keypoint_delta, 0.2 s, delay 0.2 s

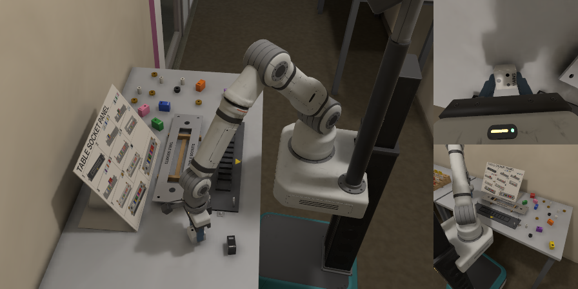R -45 1114 808, 0 100 0, -41 0 91, 44. Base. Camera 1145, 1 68 73, 100 -1 0

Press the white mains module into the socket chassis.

R502481502492500508507500493 B500500500
